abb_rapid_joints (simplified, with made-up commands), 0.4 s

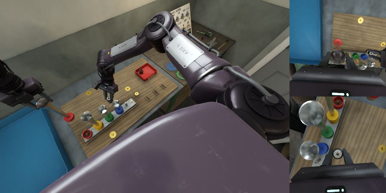R joints 91 13 -126 69 -44 31 -147, 525 -30 132, -19 32 -93, 86 52 1, 32. L joints 115 35 -121 88 -75 21 148, 544 221 315, -1 0 -100, 15 -99 0, 49. Torso joints 908. Camera 115 -37 752, 41 -28 -87, -55 -83 0
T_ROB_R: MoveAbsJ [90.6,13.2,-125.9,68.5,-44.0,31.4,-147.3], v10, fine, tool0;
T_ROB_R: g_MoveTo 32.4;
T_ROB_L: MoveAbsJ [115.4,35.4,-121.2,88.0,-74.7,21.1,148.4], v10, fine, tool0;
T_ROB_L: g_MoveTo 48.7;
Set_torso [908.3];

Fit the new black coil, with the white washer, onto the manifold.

T_ROB_R: MoveAbsJ [93.1,32.2,-123.3,87.1,-43.7,20.9,-138.6], v200, fine, tool0;
T_ROB_R: g_MoveTo 0.0;
T_ROB_L: MoveAbsJ [115.4,35.5,-121.3,88.0,-74.8,21.1,148.3], v10, fine, tool0;
T_ROB_L: g_MoveTo 39.2;
